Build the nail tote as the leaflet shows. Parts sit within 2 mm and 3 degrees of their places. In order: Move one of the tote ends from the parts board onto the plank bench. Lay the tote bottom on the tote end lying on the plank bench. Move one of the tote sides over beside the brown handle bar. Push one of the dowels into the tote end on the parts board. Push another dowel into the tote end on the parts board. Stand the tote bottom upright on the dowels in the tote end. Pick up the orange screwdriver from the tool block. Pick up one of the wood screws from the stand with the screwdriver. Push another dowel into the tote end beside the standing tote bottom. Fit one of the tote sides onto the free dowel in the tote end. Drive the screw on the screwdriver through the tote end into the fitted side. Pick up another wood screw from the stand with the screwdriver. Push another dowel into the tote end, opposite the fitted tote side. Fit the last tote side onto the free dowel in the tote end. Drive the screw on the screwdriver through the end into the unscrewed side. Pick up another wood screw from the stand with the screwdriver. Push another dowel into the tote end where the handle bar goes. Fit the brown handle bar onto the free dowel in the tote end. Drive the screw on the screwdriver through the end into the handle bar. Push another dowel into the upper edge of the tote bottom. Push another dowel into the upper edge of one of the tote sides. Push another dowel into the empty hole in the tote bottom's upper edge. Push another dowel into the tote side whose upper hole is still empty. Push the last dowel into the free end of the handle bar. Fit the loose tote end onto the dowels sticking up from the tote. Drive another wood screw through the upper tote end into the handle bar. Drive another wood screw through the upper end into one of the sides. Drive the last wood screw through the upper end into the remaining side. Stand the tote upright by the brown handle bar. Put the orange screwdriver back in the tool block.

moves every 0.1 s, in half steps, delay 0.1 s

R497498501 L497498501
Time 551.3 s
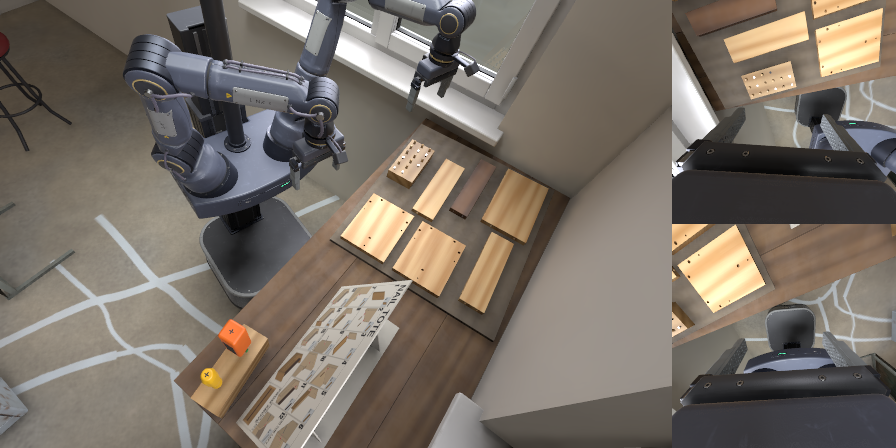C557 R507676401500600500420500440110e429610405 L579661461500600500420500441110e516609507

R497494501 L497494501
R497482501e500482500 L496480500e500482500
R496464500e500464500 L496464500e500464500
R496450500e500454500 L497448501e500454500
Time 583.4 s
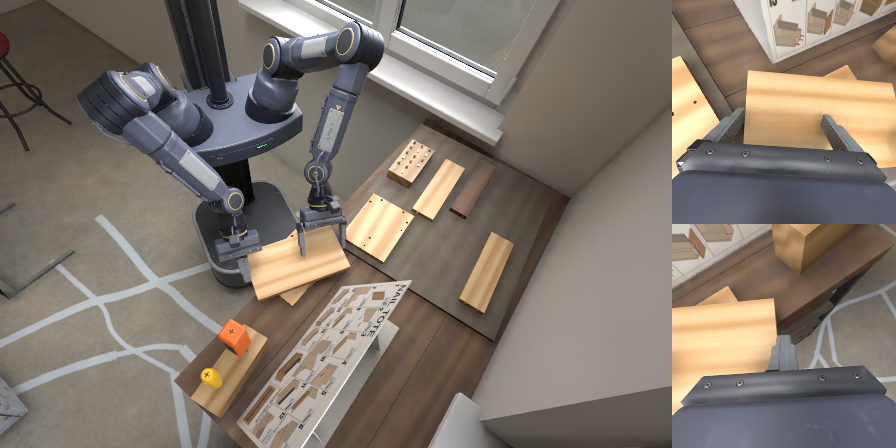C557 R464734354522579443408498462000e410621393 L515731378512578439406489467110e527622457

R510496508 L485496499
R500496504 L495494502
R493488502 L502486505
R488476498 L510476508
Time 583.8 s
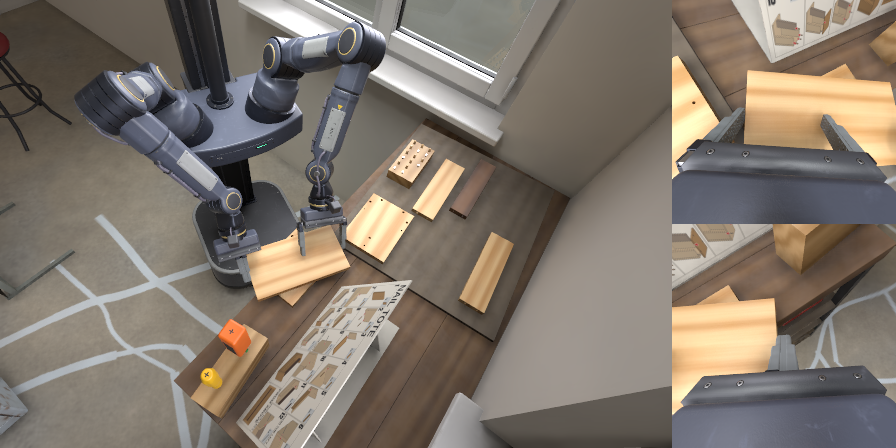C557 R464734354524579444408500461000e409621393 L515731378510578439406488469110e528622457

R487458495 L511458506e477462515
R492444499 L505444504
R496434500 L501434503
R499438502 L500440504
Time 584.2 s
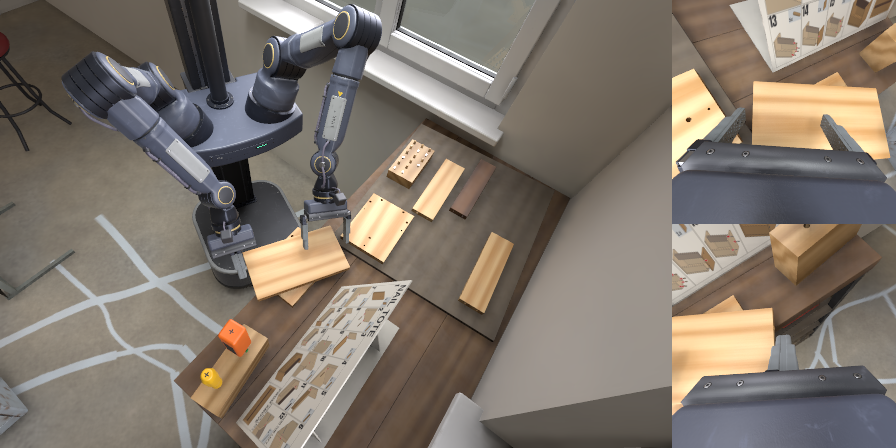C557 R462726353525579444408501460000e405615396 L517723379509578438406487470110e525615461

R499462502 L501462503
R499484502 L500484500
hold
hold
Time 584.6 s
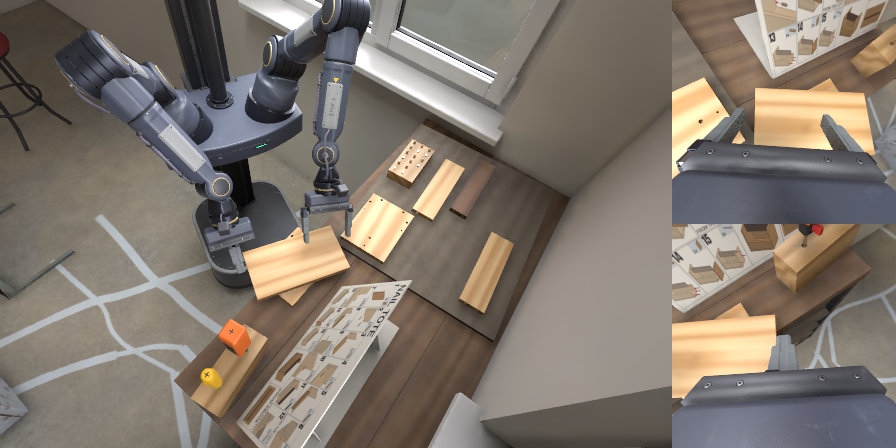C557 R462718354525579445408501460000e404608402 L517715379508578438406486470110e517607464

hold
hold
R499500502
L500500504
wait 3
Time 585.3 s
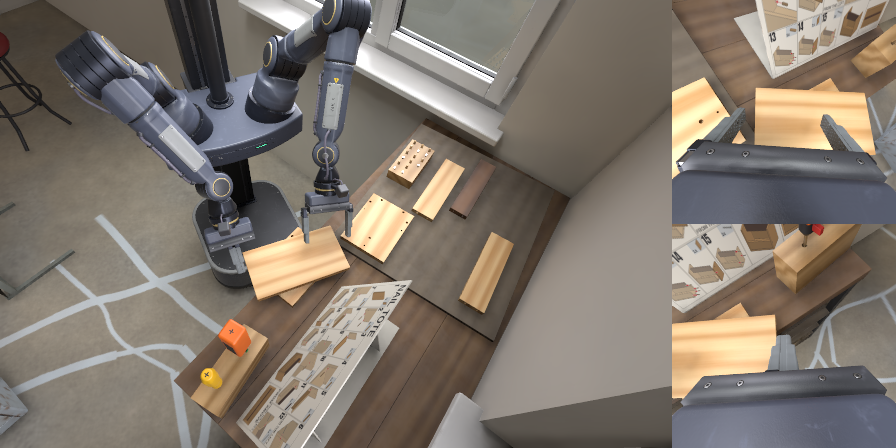C557 R462718353525579445408501460000e404608402 L517715379508578438406486470110e518608464

B502502504
B509507515
B519516531
B530525546
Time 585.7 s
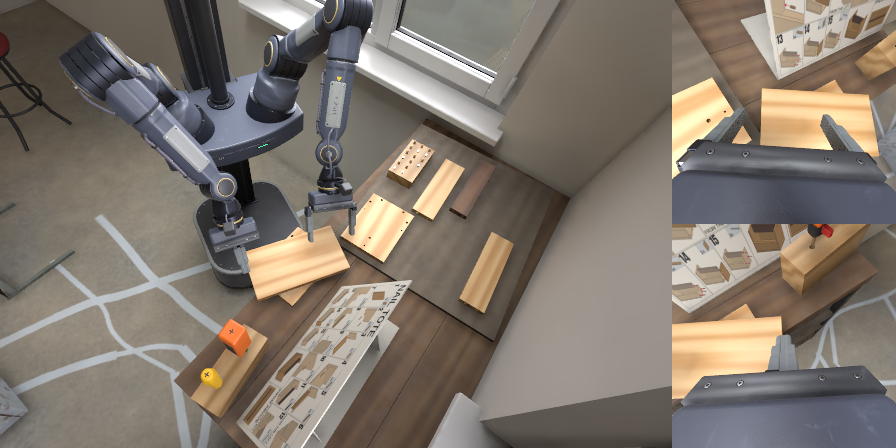C557 R468718354527579445410501457000e407608401 L522715381510578438406487467110e520608465

R508500503500500500500 L506502500 B537532559
B541536567
R497498503 B544539574
B543538571
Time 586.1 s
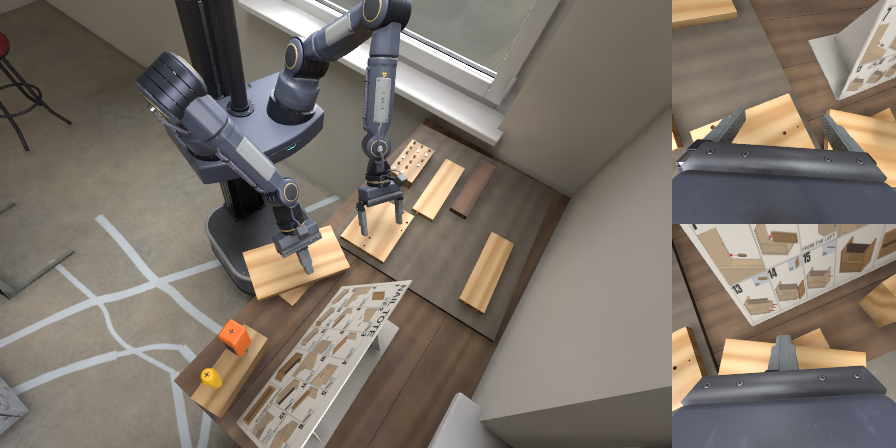C557 R513718356536579451418501442000e440609392 L561715392521578441413486452110e541608473

B542537570
B537533561
B529525547
B520517533
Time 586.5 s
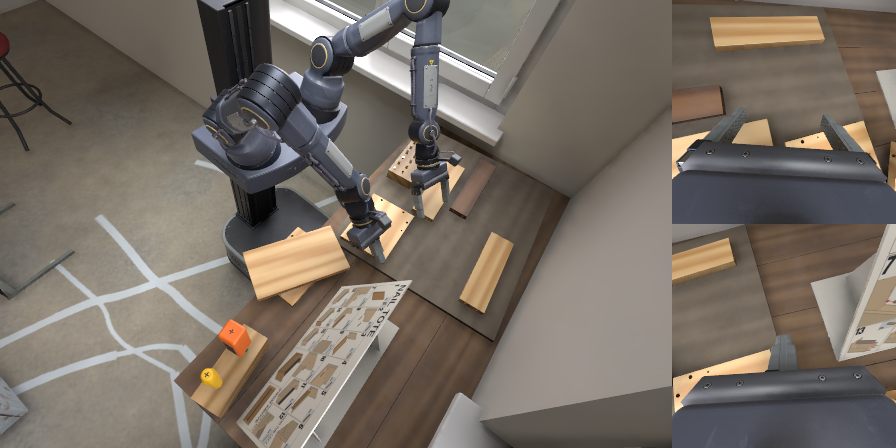C557 R559719368544579458430501428000e481609390 L600716412531578446424486437110e565608489

R494496500 B509508517
hold
hold
hold
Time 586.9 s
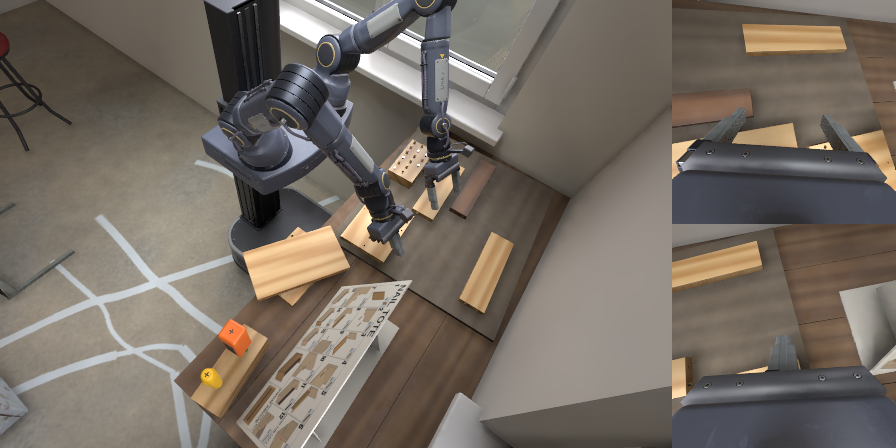C557 R568718372546579460434501425000e494608391 L607715418533578447427486433110e572607496

hold
hold
hold
hold
R517498489500498500500 L517500489500498500500
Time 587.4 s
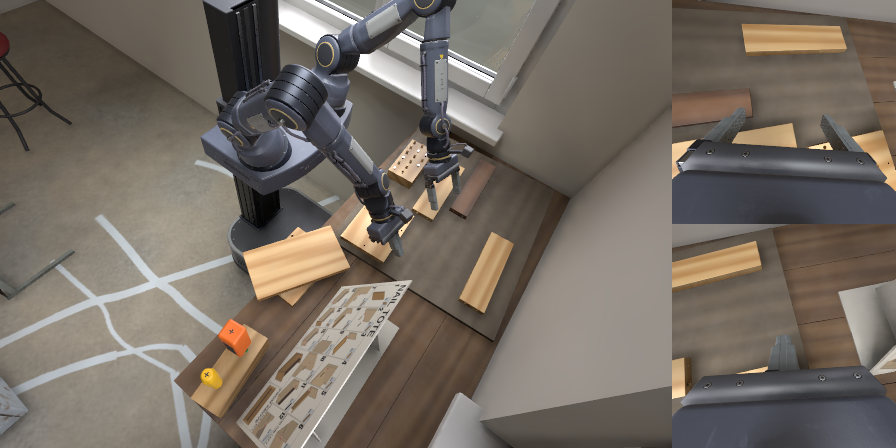C557 R568718372546579460434501425000e494609391 L607715418534578447427486433110e572608495

R537500475498496499500 L539502474498496499500
R567502457498494499500 L569506451498492499500
R587502445499492497500 L593506439498490499500e441534367
R602502433499492497500e547554483 L605500424497490497500e436558355
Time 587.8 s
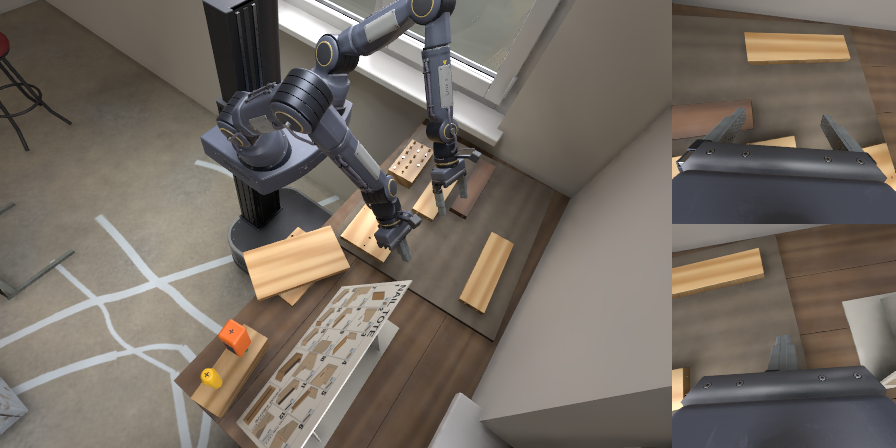C557 R575719367547579461435501424000e498611391 L615717413535578448429486431110e569609486

R602502433499492497500 L606500428497488497500
R604500432497490497500 L607502429497488497500
R603500434496490499500 L600506432497490497500
R602502433496492499500 L580520446499492497500
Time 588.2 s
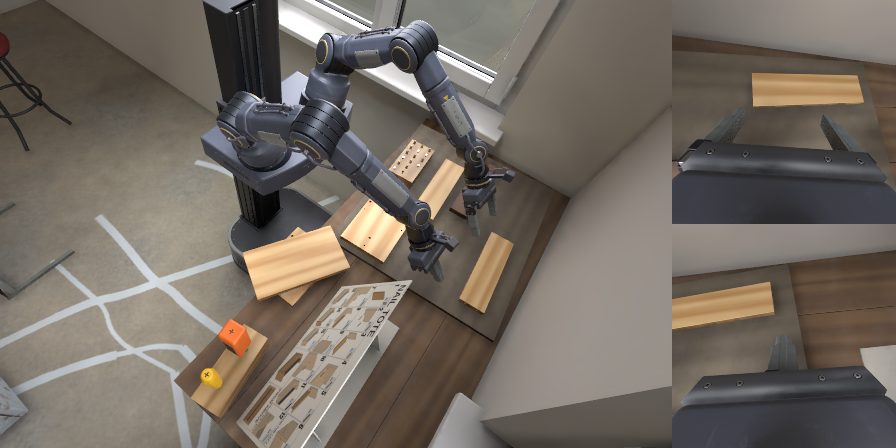C557 R597719353551578463441501420000e506624385 L637717398540576449434485426110e560625460

R596506437499492497500 L556534463499494497500
R574518451499494497500 L529538485
R547530466499496497500 L510532497
R523534485 L501516503498498499500
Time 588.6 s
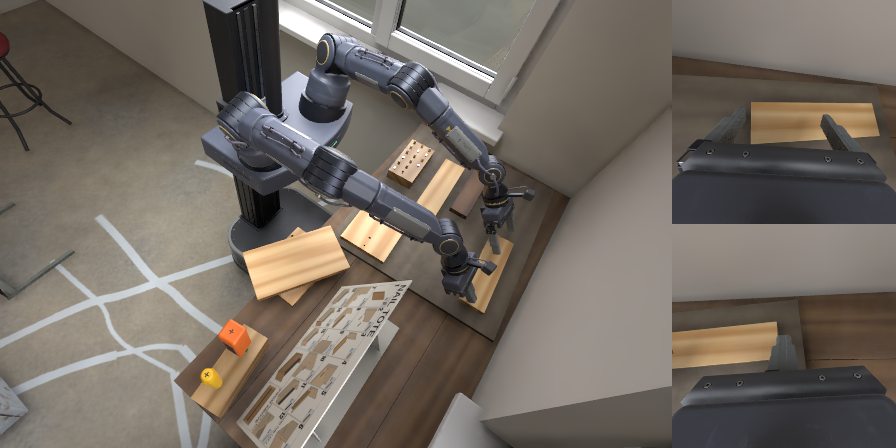C557 R616722340553577465445501416000e514647379 L649723389543576451437486424110e563643452

R506528496
R499516502498500499500 L499498504
hold
hold
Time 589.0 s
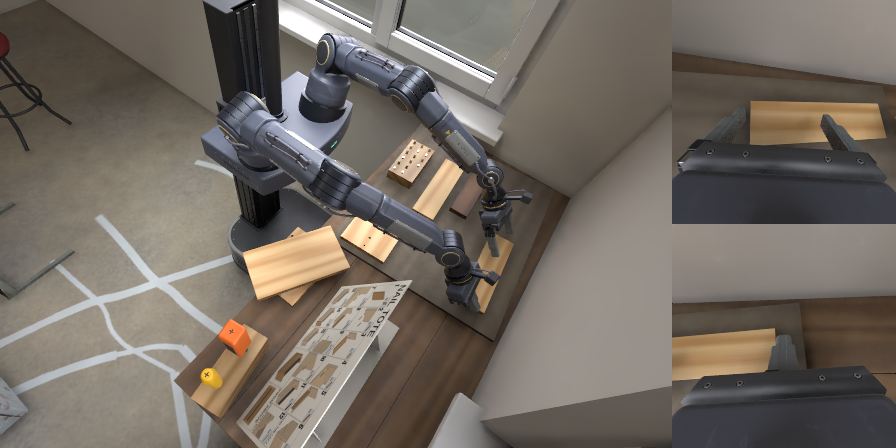C557 R619728338554577465446500416000e516655380 L650725389543575450437486423110e563644452

hold
hold
hold
R499496504 L499498504
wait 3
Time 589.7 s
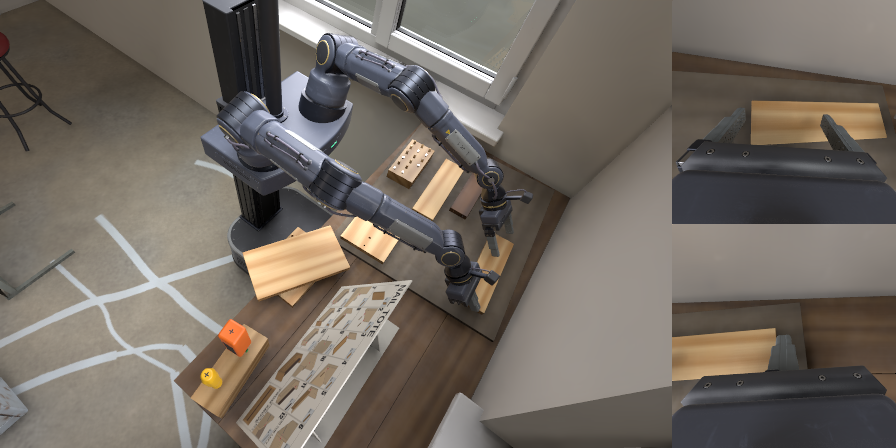C557 R619727338554577465446500416000e517655380 L650725389543575450437486423110e563644452

R497502501 L499502502
R497508501500498500500 L497508501
R497514501 L497514501
R497518501 L497518501
R497522501 L497522501
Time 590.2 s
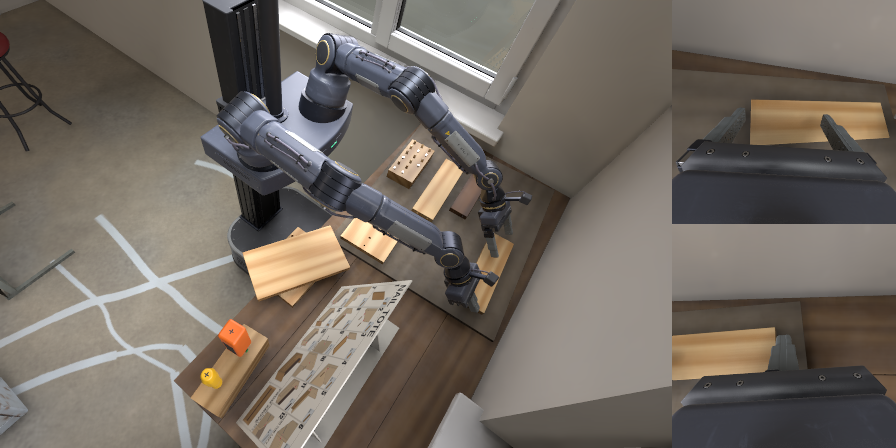C557 R619729338554577466446500416000e517656380 L650727389543575450437486423110e564645452

R497522501 L497522501
R499516502 L497518501
R500512504 L497512501
R503506510 L496506499
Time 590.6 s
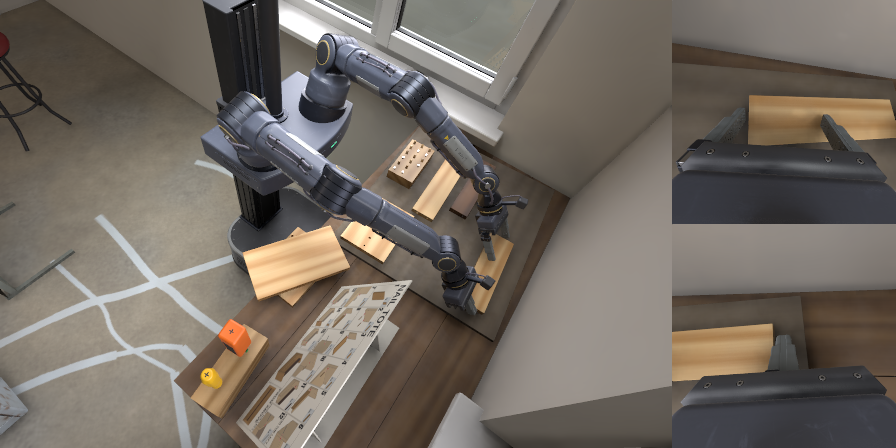C557 R619734338554577466446500416000e517660380 L649732388543575451437486423110e565648452

R503500514 L492500493
R505496515 L491498490
R505498515 L489498490
R508498520 L488496485
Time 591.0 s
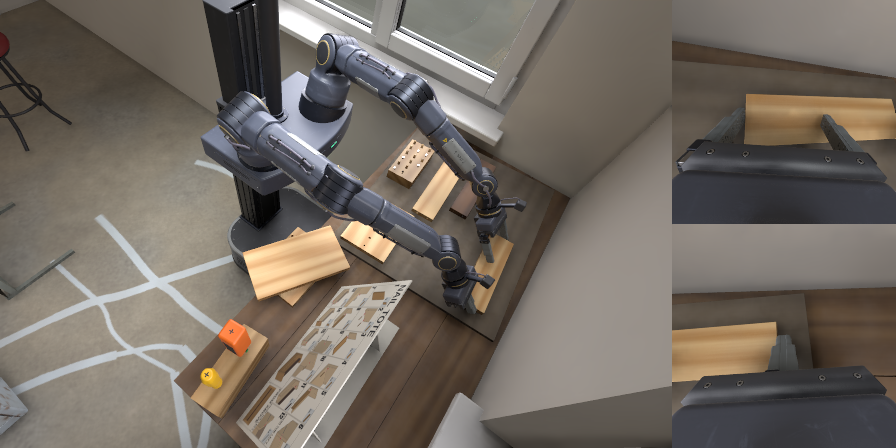C557 R620735339554577465446500416000e518660381 L649733387544575451438486423110e564649451

R509498522 L485496484
L485496484
R511498523
hold
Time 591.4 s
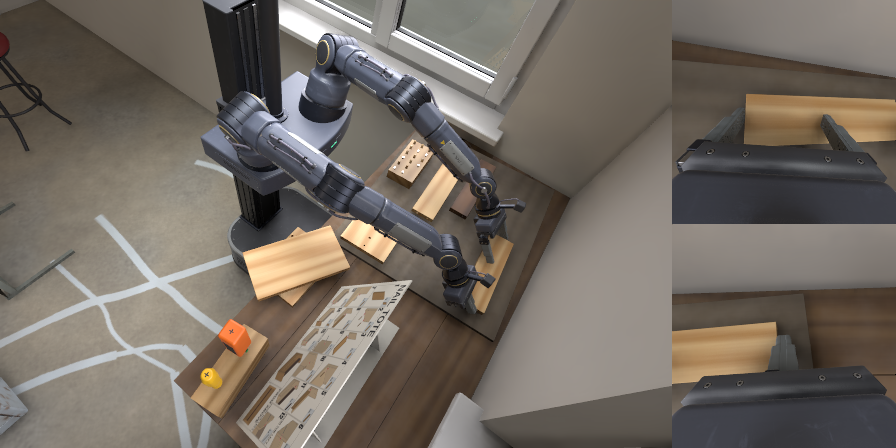C557 R620735339553577464445498416000e519660381 L649733387545576453439488422110e563650450

hold
R509494522 L485492482
R509488522 L485486482
R509480522 L485476484
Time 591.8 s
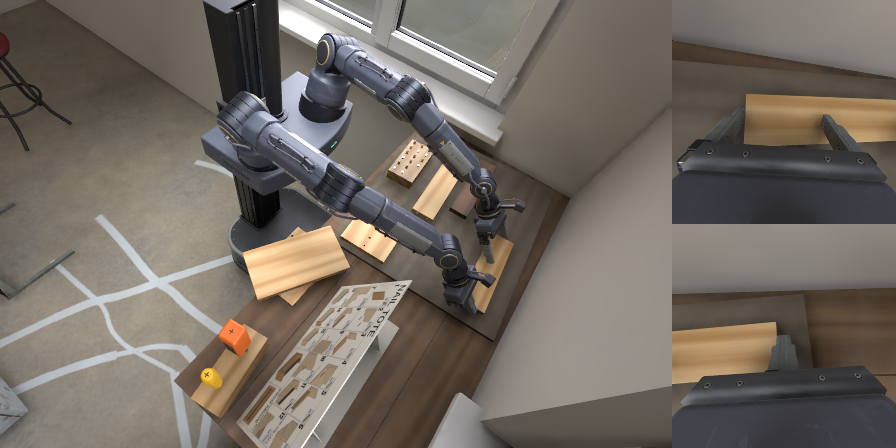C557 R620735339553577464445498416000e519660382 L649733387545576453439488422110e562650450

R510472525 L484468486e502484505
R509464529 L485462488e502478507
R510460536 L487458495e501472509
R510464555 L486462514e505460517
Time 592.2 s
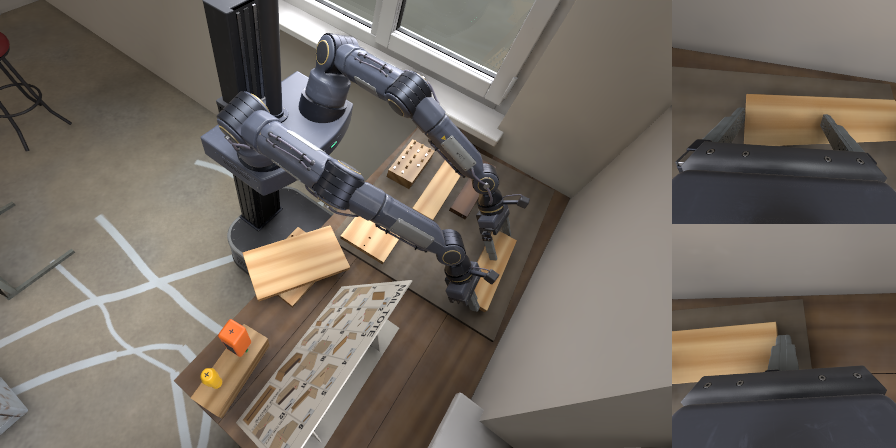C557 R620730340553577464445498416000e518657381 L649728388545576453439488422110e562647450

R512474577e510456525 L486470538e514448531
R513484599e517452536 L489482558e526440546
R513490614503498497500e521454542 L491490571e537438561
R511496619e523460547 L489494577
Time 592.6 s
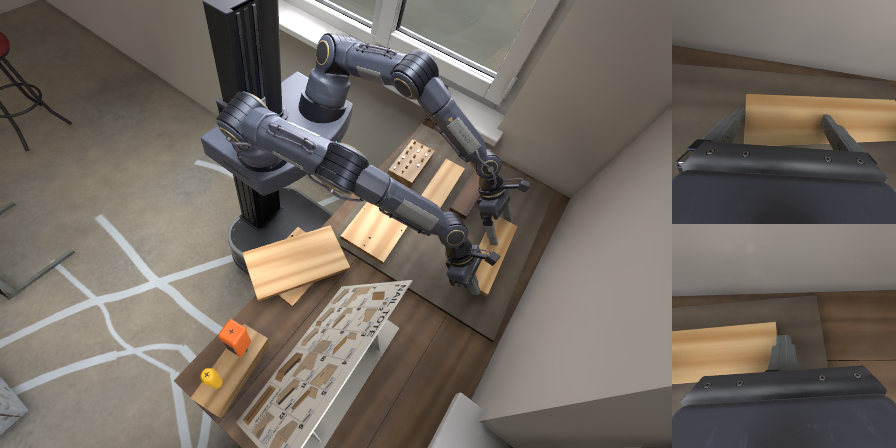C557 R621725349553577464445498416000e519647385 L649723397546576453439488422110e564636456

R511496619 L488496579
R512496617 L488496579
R511496619 L488496579
R512496617505498498500 L487496576494508504500
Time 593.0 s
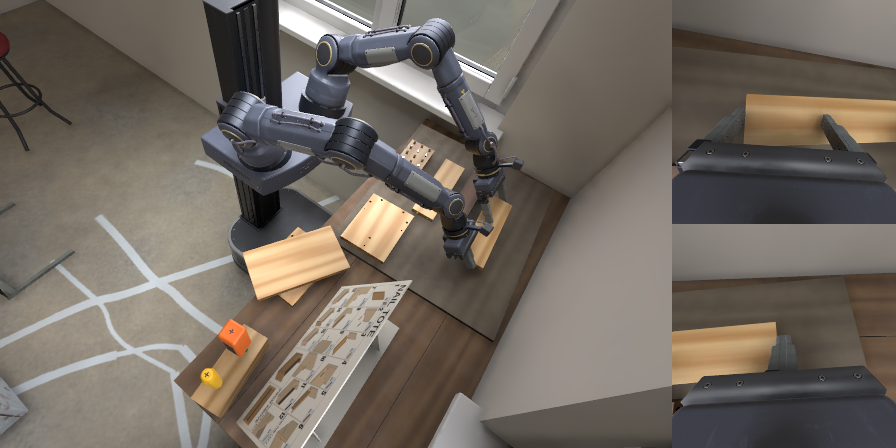C557 R621725371553576463445498417000e523638395 L650723419546576453439488422110e573625472

R510496617 L487496576e547478603
R509496619 L487496576e541484603
R510496617 L487496574e531490595
R510498617 L487498574e523492587
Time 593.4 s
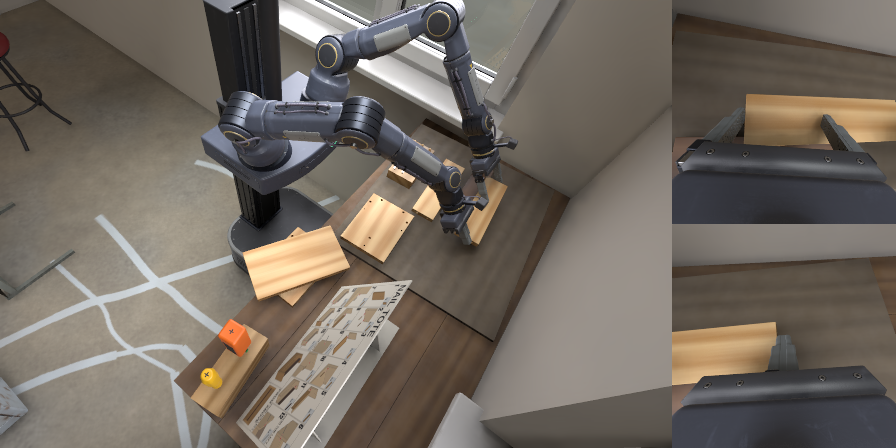C557 R622725391552577463444498417000e527634406 L651723439545576453438488422110e581619493

R510498612503498497500 L486498572e516494578
R508502599 L485502556495508502500e511500562
R507508584 L485510541
R506512558 L483516517
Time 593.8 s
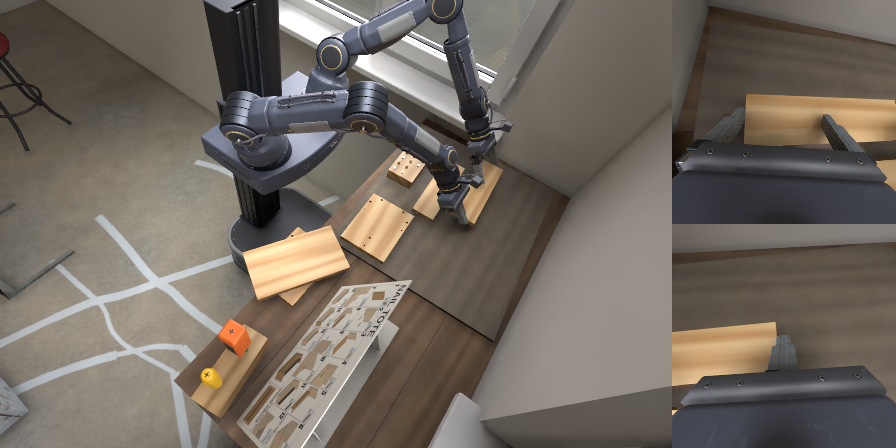C557 R623726408552576462443497418000e531632417 L652723456545576453438488423110e585617510

R507514539 L482516497
R505514525 L482514485
R507510522 L482512480
R506506519 L482510479
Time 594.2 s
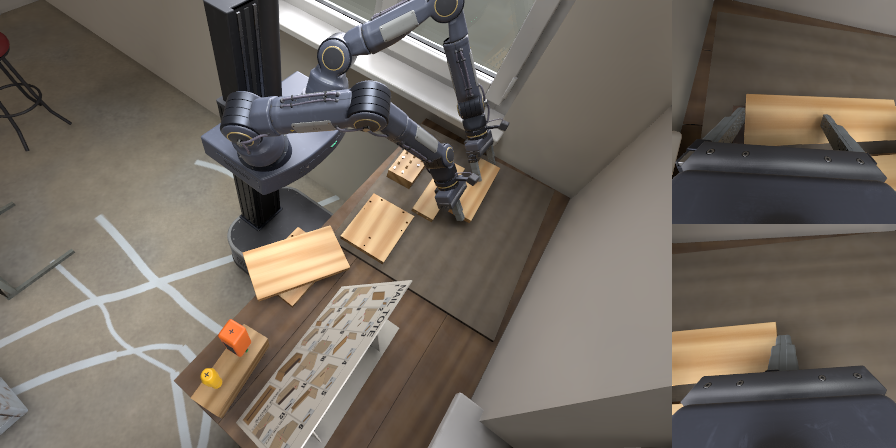C557 R623730412552577462443497418000e533635420 L652727460544576452437488423110e587619516

R506502519 L482506479
hold
R505500517 L482500479
R500500511 L487500484
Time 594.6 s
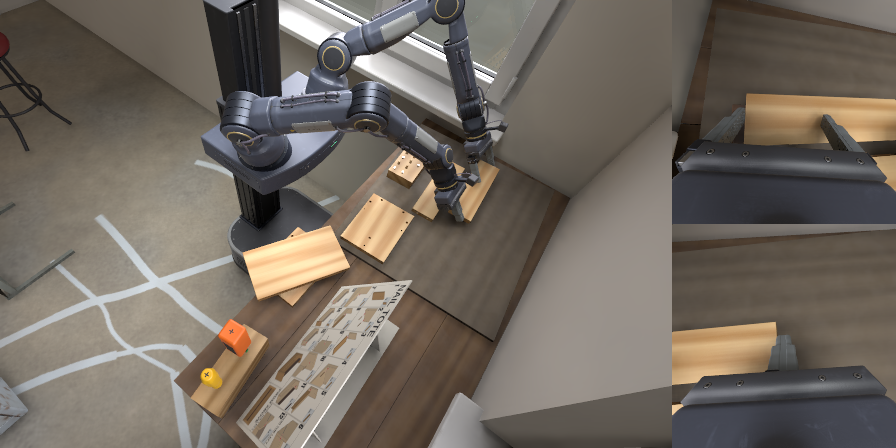C557 R623730412552576462443497418000e533635420 L652728460544576452437488423110e588621517

R495498502 L492498493
R491494497 L496494500
R487486489 L501488509
R490468488 L502468511
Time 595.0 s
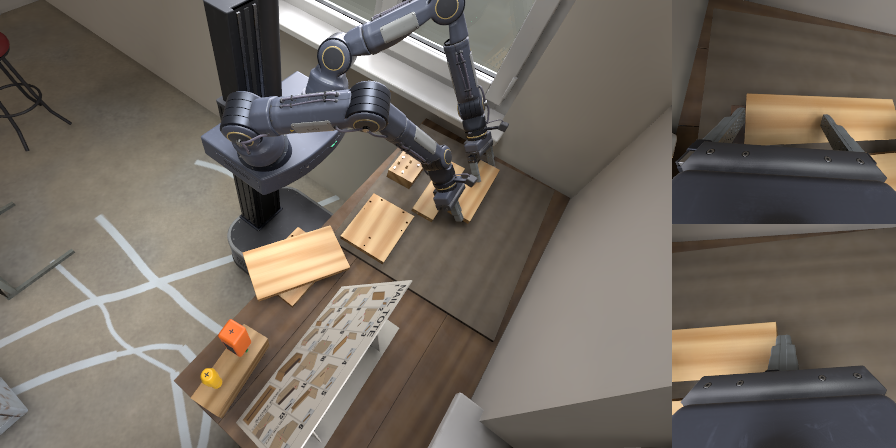C557 R622730412553577464445499417000e533634420 L652728460543575450436486424110e588621516

R492454493 L500452506
R495446496 L497446501
R494452498 L497452501
R496468499 L497468501
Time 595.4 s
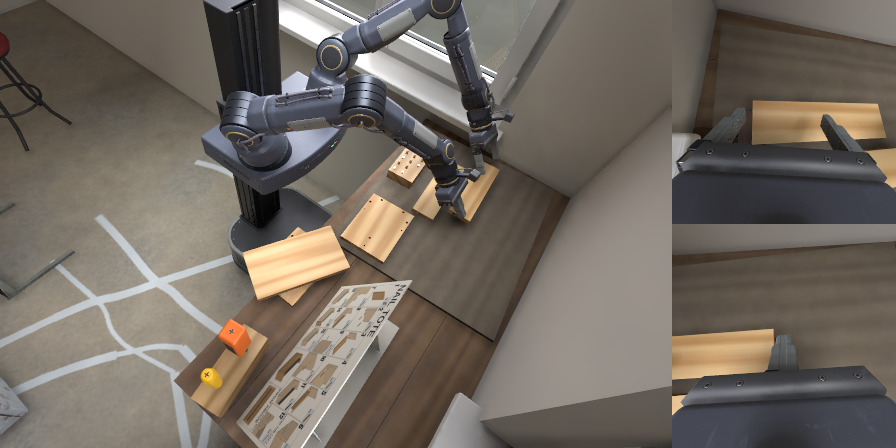C557 R621721410554576464445500417000e529629417 L653719461542575449436486425110e583615513

R498486499e497494503 L497486501
hold
hold
hold
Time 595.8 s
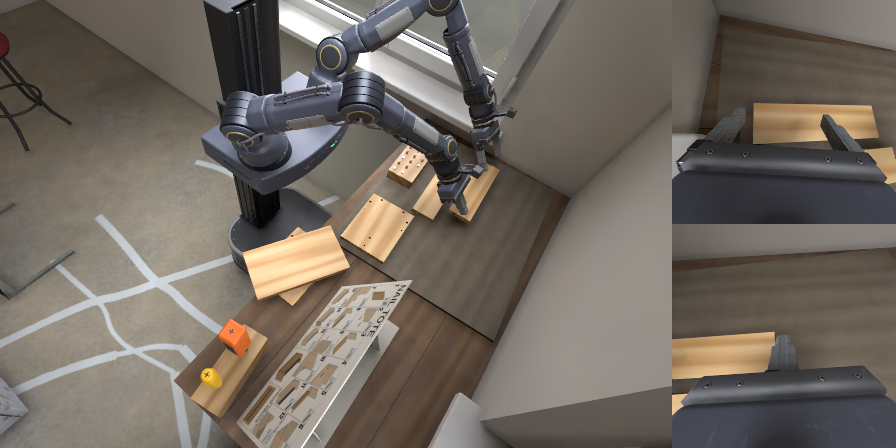C557 R621718410553577464445500417000e528627417 L653716462542575449436486425110e581612511

hold
R496498499 L496498499
R495498496 L497498497
hold
L496498499
hold
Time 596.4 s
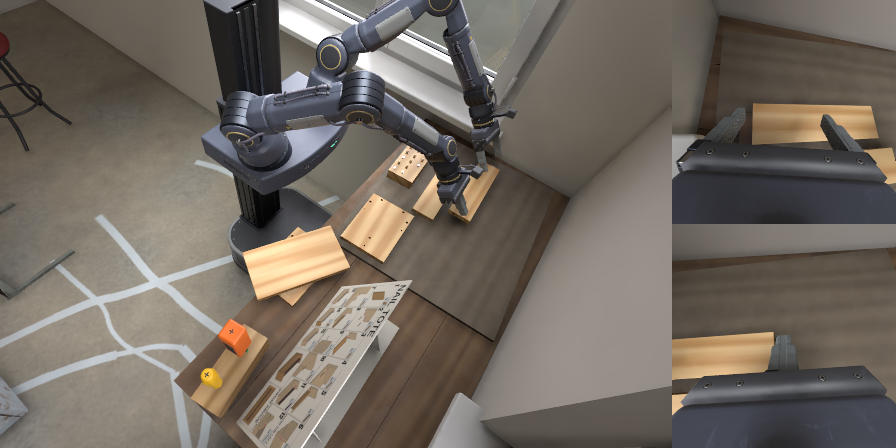C557 R621718410553577464445500417000e528626417 L653716461542575449436486425110e581612511

hold
R477500494504498500500 L477490504500494500460
R457500488509496499500 L459484508499490502460e483478528
R445498482513496500500 L445482511501488503460
R446498484513496500500 L445484511504490501460
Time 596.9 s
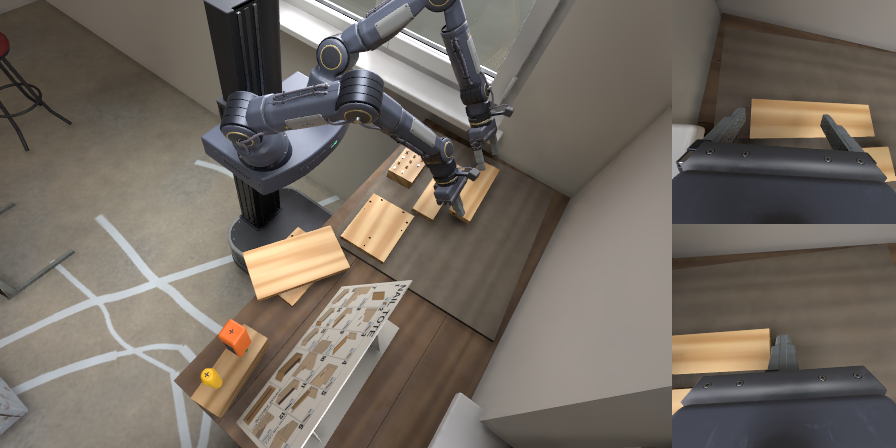C557 R617719408554577467446502416000e525624415 L649715462544575451439485423107e579610514

R449500483513496500500 L445486510506490502460e479478533
R449500483511496500500 L445486510505490504460e487488553
R434500478515496499500 L430482510507490505460e484490567
R406502472522494499500 L401476514511488506460e464474546
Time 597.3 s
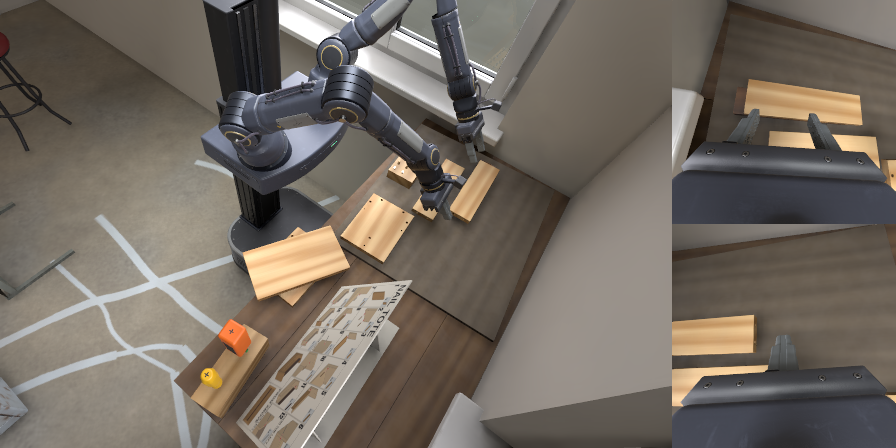C557 R606719405555580475448509415000e518618408 L638712464546578457445486418066e575605523

R384502461527492497500 L378470512516486508468e442458517
R379504459527492495500 L370466505517484511500e435452497
R380506462527492495500 L375468505520484516500e439460499
R382506467527492495500 L378470506520486520500
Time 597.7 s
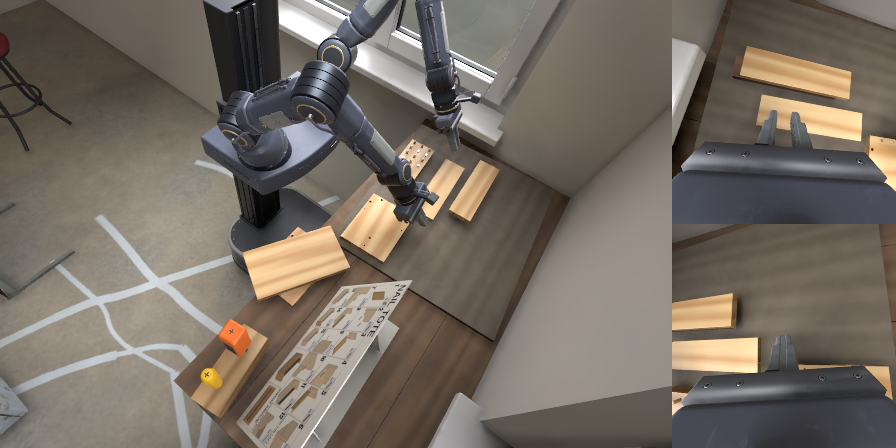C557 R585719398557582492453525415000e503610396 L616706467545584469454492411019e564598529

R386506468526494493500 L391474506520488522500
R386504468525496490500 L414480507516492521500
R390502468522498487500 L443486504513496518500
R387498466522502487500 L471494502
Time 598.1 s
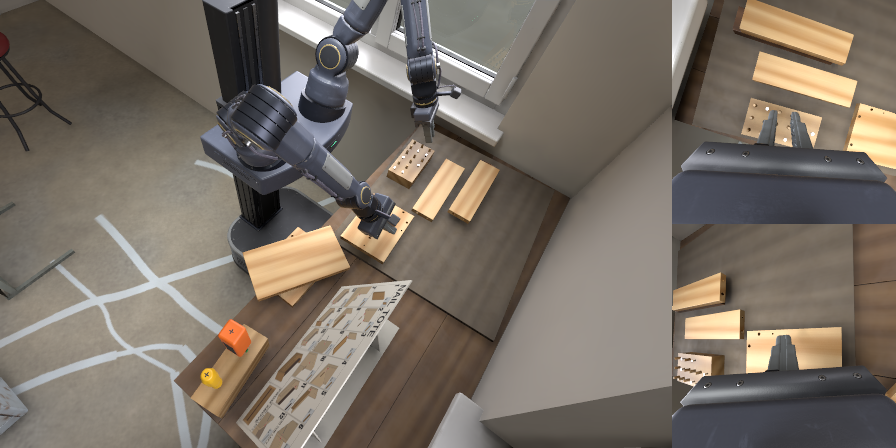C557 R562720391561578510458543420000e478613378 L595700468536592484463499407019e555593531

R380496466520504486500e369514479 L489498500
R380494468520506486500e381504499
R377492465520508486500e394496514
R378490466518510485500e413488527
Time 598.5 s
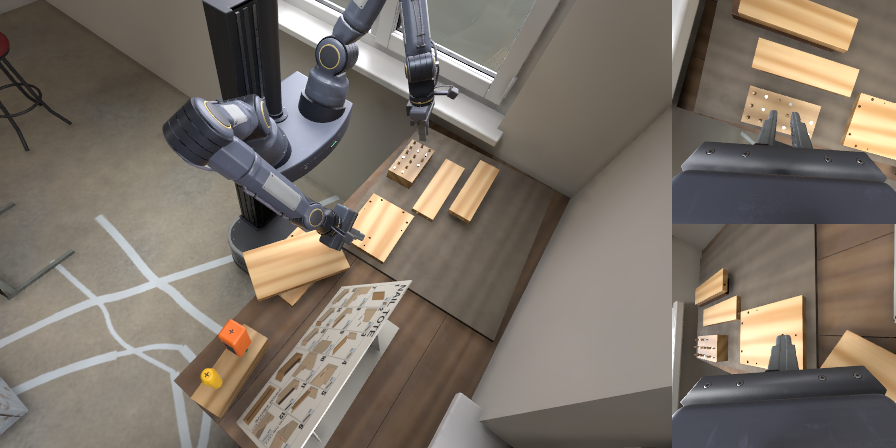C557 R542719385568571518462556426000e451616373 L591700468531594487463500407019e554592531

R380490468516510485500
R381490469516512485500
R380488468518512485500
R381490471519514484500
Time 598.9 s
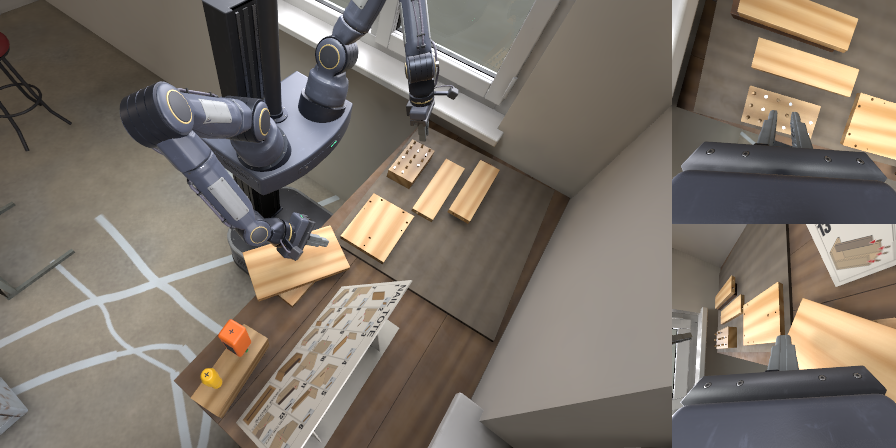C557 R513717377578559522464570439000e434613379 L591700468531594487463500407019e554592531

R377490469519514484500
R378494472519514484500
R379496474520516482534
R380502479522518480500
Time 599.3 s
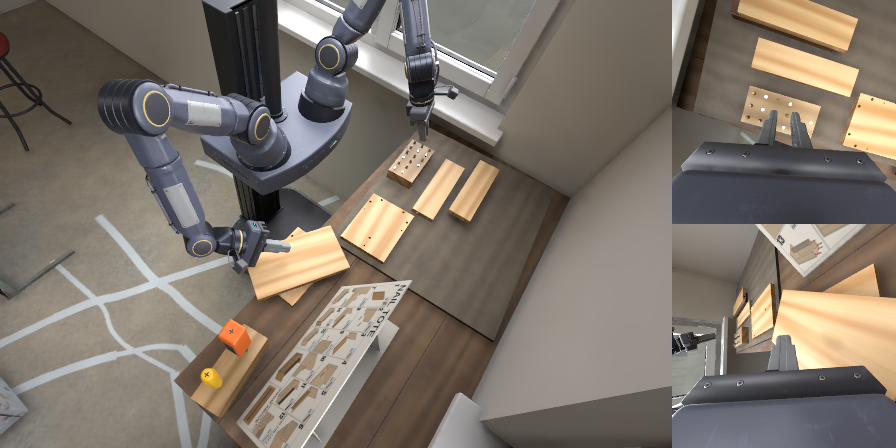C557 R488715370586547520467581452000e424614382 L591700468531594487463500407019e554592531

R381508481524518477500
R385520489527518474500
R394538499530518471500
R417560516535516468500
